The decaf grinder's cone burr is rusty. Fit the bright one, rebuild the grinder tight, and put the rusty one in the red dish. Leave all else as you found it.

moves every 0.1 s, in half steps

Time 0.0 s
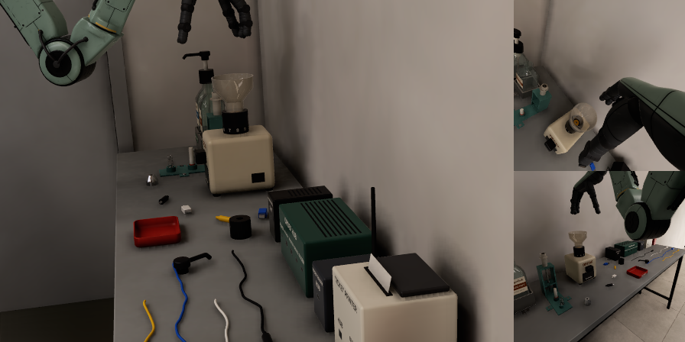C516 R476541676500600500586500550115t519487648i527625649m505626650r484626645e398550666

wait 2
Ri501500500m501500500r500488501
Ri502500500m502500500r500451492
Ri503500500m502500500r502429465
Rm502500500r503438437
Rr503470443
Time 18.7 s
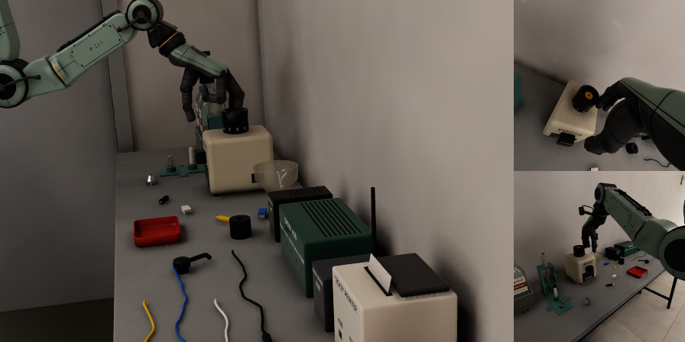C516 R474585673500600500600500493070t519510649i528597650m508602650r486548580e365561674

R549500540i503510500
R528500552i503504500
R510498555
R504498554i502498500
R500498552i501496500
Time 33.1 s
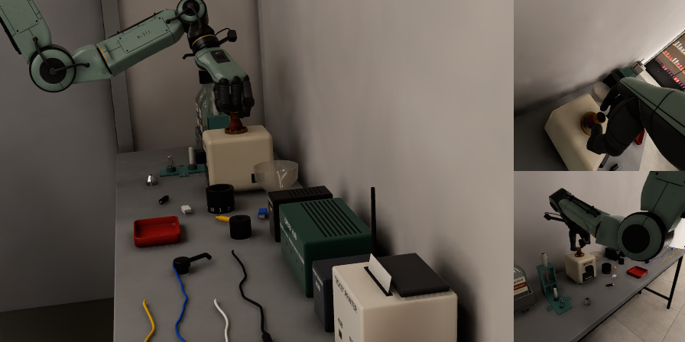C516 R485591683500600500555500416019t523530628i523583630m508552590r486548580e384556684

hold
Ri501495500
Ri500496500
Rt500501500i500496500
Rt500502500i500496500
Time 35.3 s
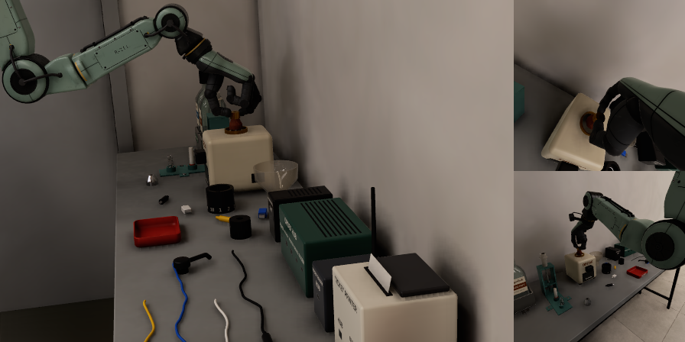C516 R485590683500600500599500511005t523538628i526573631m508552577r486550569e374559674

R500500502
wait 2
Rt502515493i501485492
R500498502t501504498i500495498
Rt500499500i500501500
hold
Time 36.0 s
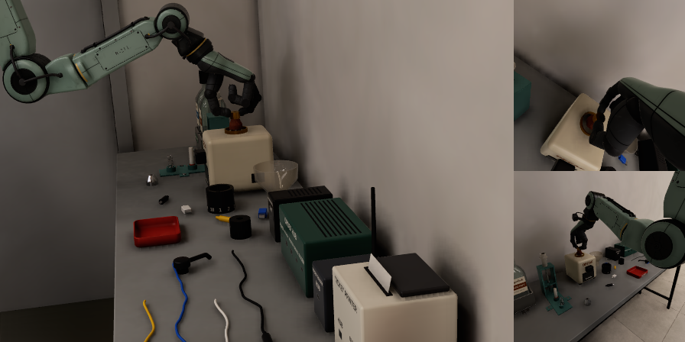C516 R485590683501600500599499516007t522537629i526573631m508554576r486551568e374559674

Rt500499500i500501500
R498500500i500501500
Rt500496500i500503500
R498500500t501492500i499509499m500499504r500499504
R496498500t500490500i497512499m500500507r500498507
R496498500t499490500i496512499m500500507r500497508
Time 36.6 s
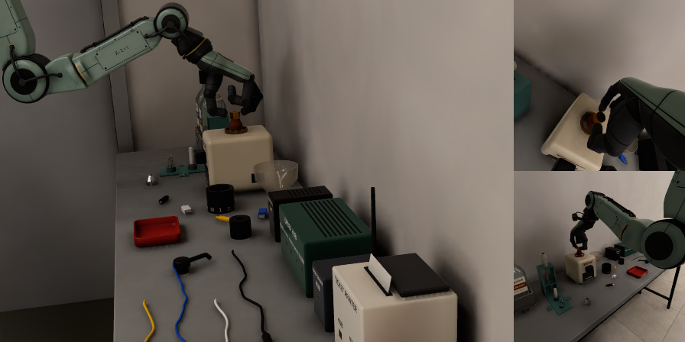C516 R485590683500600500599500516017t523531629i526580631m508553578r486550570e374559674

R496498500t497490507i496510504m500500507r500499507
R496496500t496490512i497509509m500499506r500500505
R496496500t498489516i498507513m500499505
R494496500t500491513i499506514r500500502
R490494501t502493508
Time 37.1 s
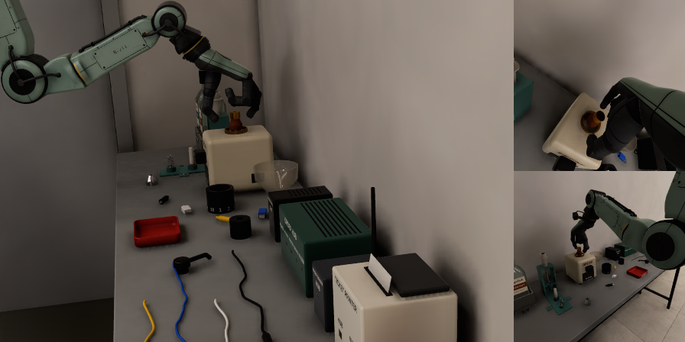C516 R484589683500600500599500516041t519514643i520596642m508552589r486549579e373559674

R488492501t501497504i499505506m500500501
R486490499t501499501
R486490499
R488490499
R490492499t499499500
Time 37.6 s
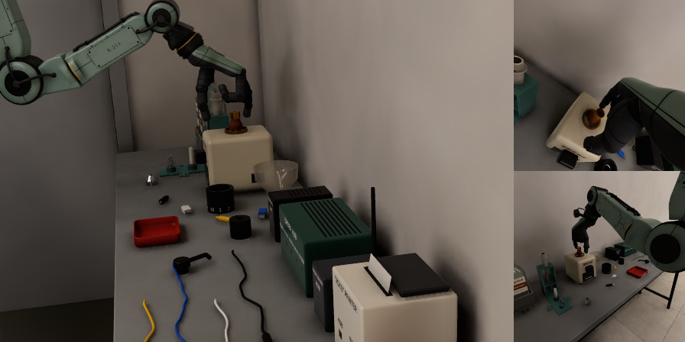C516 R480587683501600500599500516048t521510648i519603650m508552590r486549580e370560674

R494494500
R496498500t499500500
hold
hold
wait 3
R494498502
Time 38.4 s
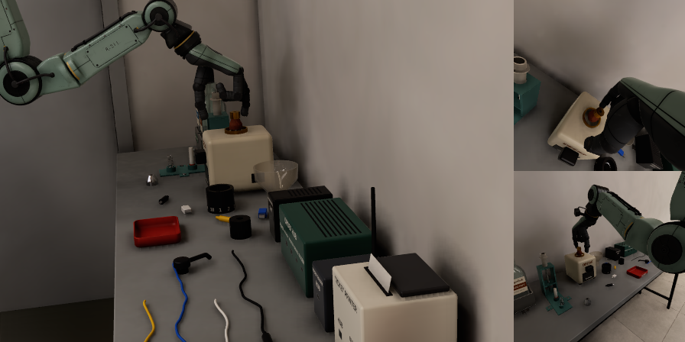C516 R479586683500600500599500516049t520510648i519603650m508552590r486549580e370560674

R486498505
R483500509
R483500513
R479500513i501496500
R475500506i501494500
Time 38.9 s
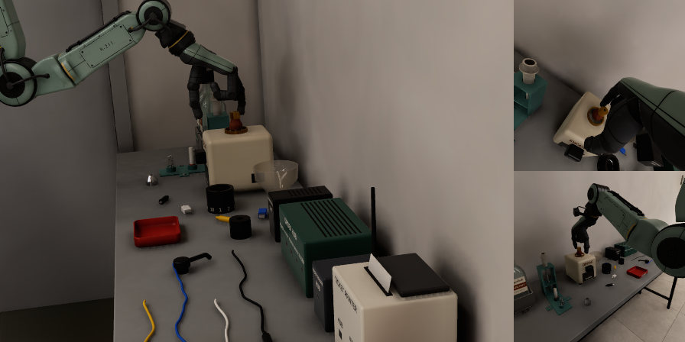C516 R475586685501600500599499516051t520510648i519608650m508552590r486549580e366561674

R472500498i501492500
R473500490i500490500
R478500478i499490500
R488500469i498493500
R502502466
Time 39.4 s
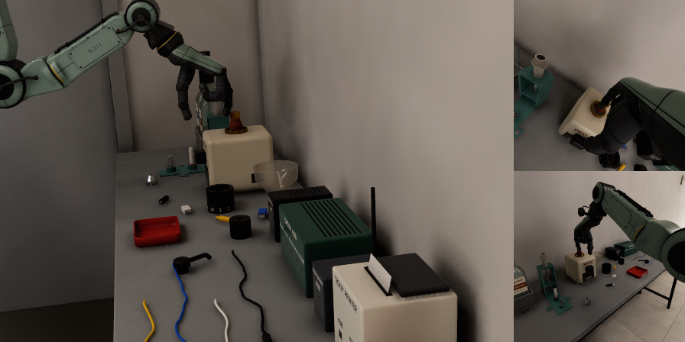C516 R469586682501600500599499516046t520510648i520598650m508552590r486549580e361561674

R514500473i499501500
R521500485i500504500
R526500496i500506500
R526500506i500509500
R525500514i500512500
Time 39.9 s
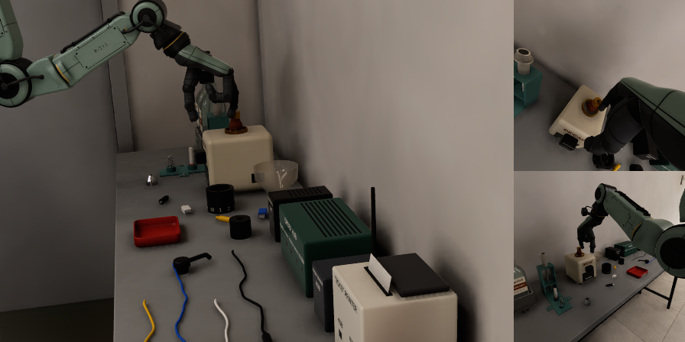C516 R474586678500600500599500515045t520510648i519594650m508552590r486549580e366561673

R518500523i500513500
R510500531i502511500
R498500530i502505500
R488500525i502500500
R481500515i500496500
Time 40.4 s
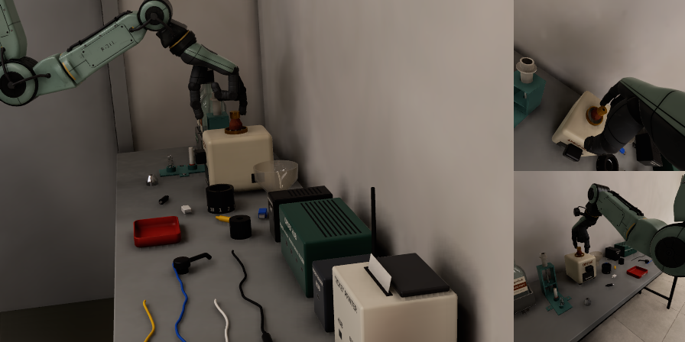C516 R476586685500600500599500516052t520510648i520610649m508552590r486549580e367561674

R477500506i500494500
R476500498i500493501
R475500490i500490501
R477500480i499489501
R486500471i498490500
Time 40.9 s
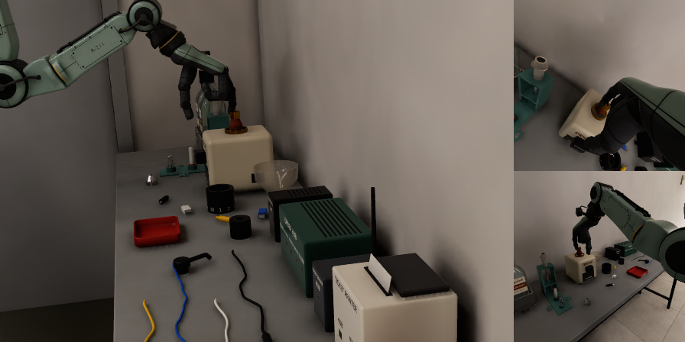C516 R470586684501600500599499517050t520510648i522605650m508552590r486549580e361561674

R500500466i497493500
R514500469i497498500
R523500484i499502500
R526500496i500505500
R526500506i501507499
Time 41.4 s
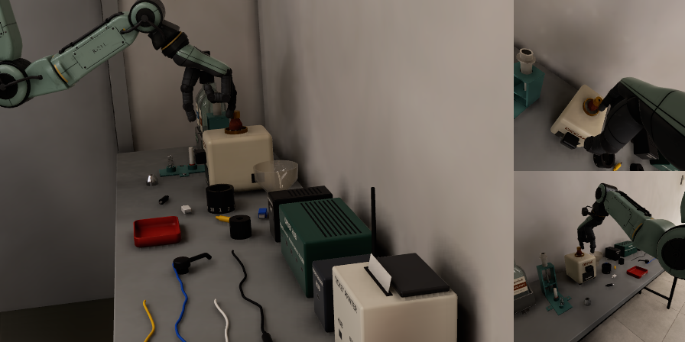C516 R473586678500600500599500516045t520510648i519594650m508552590r486549580e365561673

R523500514i501511500
R518500523i501512500
R512500531i502512500
R500500534
R488498527
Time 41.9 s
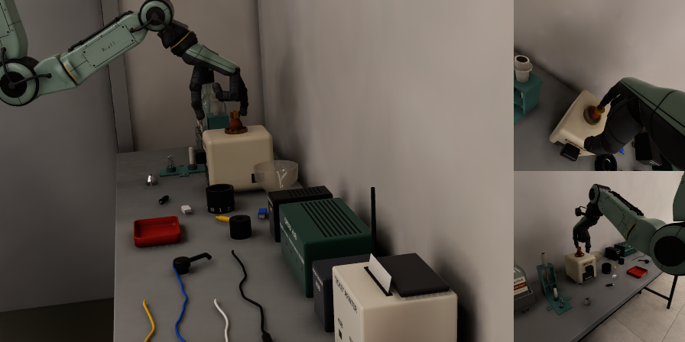C516 R477586683500600500599500515051t520510648i520608650m508552590r486549580e368560674

R479498515i500497500
R476500504i500495500
R476500498i499494500
R477500490i499491500
R479500480i498490501
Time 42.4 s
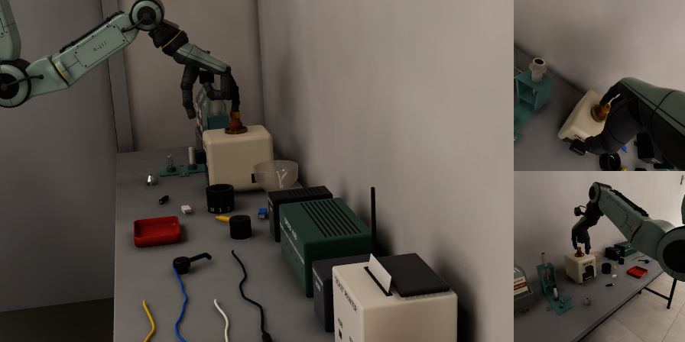C516 R471585685500600500599500516051t520510648i521608649m508552590r486549580e362561674

R486500471i498490500
R501500464i497492500
R514500467i496497500
R523500482i499502500
R526500496i500504500
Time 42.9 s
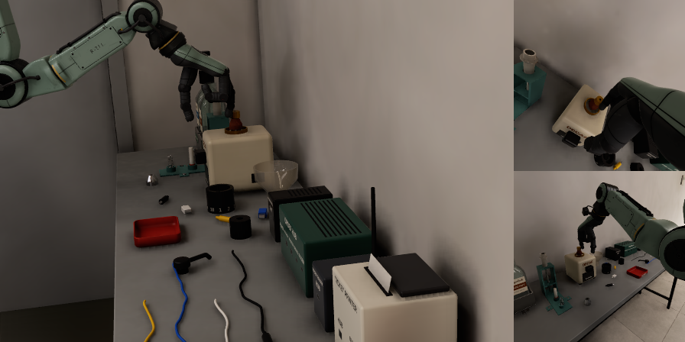C516 R471585678500600500599500516046t520510648i519598650m508552590r486549580e364561673

R524500506i501506500
R523500516i501509500
R518500523i502510500
R510500531i502509500
R498500532i503504500
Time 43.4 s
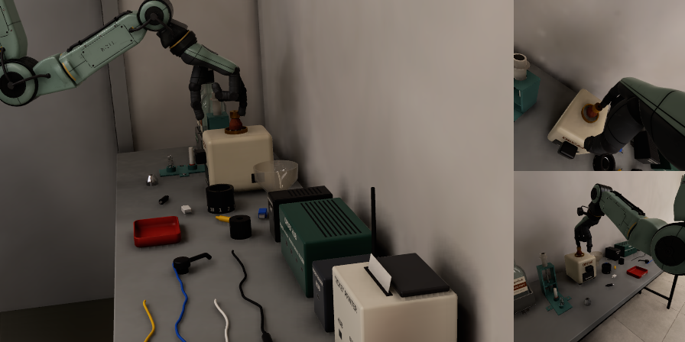C516 R477585681500600500599500515051t520510648i519607650m508552590r486549580e368560674

R486500525i502500500
R479500515i501498500
R477500506i500496500
R476500498i500495501
R477500490i499493501
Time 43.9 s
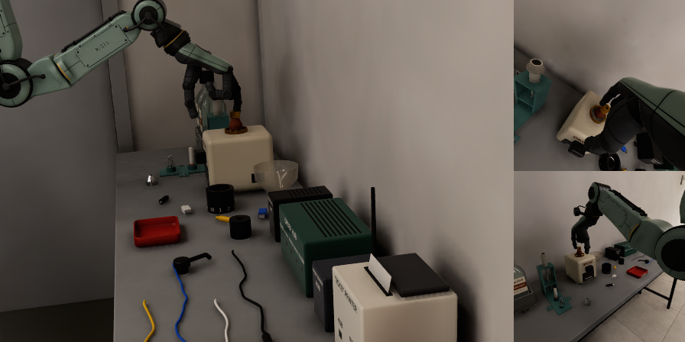C516 R473585685501600500599499516052t520510648i522610649m508552590r486549580e364561674

R479500480i498491501
R486500471i498490500
R499502464i497491500
R515502465i497495499
R526500480i497501500
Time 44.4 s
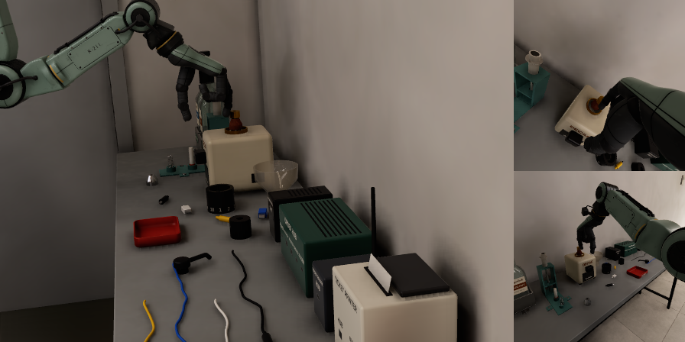C516 R471585679501600500599499516046t520510648i521597650m508552590r486549580e362561673

R526500496i498503500
R524500508i498506500
R523500516i500508500
R526500524i500510500
R526500532i501511500
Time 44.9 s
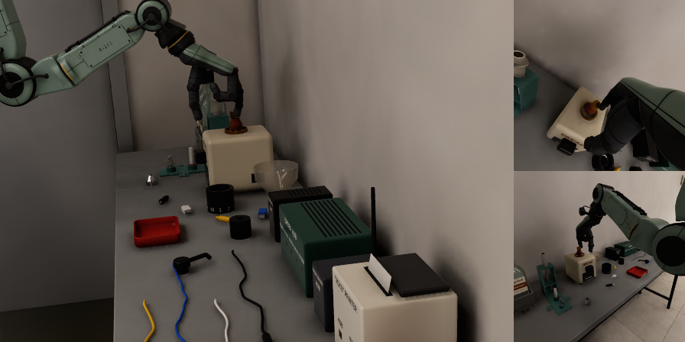C516 R477585679500600500599500515048t520510648i518601650m508552590r486549580e368560673

R516500527
R503500510500498500500i501501500
Ri501498500
Ri500497500
hold
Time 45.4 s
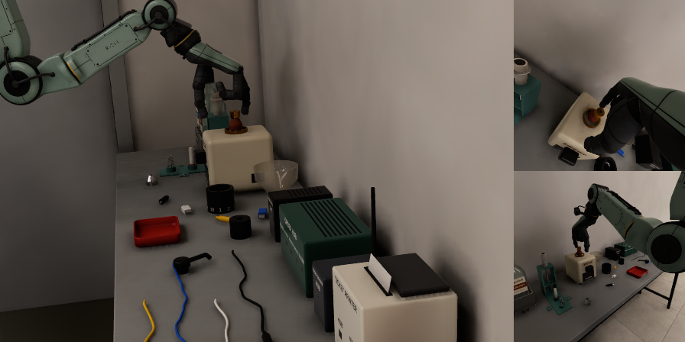C516 R479585683500600500599500516049t520510648i520604650m508552590r486549580e370560674

hold
hold
hold
R494500500
R488500501
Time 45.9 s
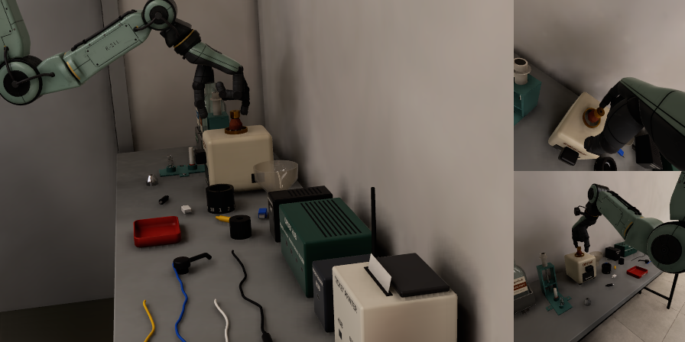C516 R479585683500600500599500516049t520510648i519603650m508552590r486549580e370560674

R483500509
R481500515
R479500513i501496500
R475500506i501494500
R472500498i501492500
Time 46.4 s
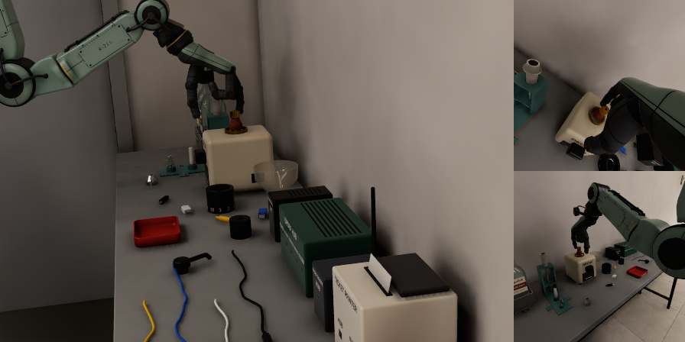C516 R474585685500600500599500516052t520510648i520609649m508552590r486549580e365561674

R473500490i500489500
R480500478i499489500
R488500471i498492500
R502500466
R514500473i499502500
